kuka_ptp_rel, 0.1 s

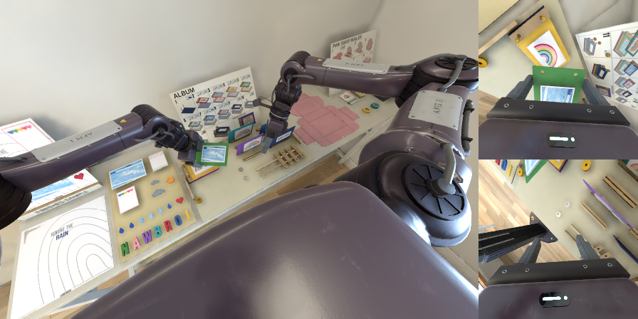R joints 98 77 -108 103 -76 24 72, 394 -323 190, -15 40 -90, 67 -63 -39, 72. L joints 86 10 -104 80 -54 -4 32, 525 -89 142, 16 -33 -93, 77 -55 32, 99. Torso joints 805. Base. Head -31 58. Camera 116 -38 701, 45 -27 -85, -51 -86 0

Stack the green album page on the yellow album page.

R: PTP_REL {A1 0.29, A2 0.97, A3 -0.84, A4 0.32, A5 -0.76, A6 -2.99, A7 -6.12}
R: GRIP(110.0)
L: PTP_REL {A1 -0.15, A2 -2.46, A3 0.06, A4 -4.06, A5 -4.09, A6 0.91, A7 5.31}
L: GRIP(87.7)
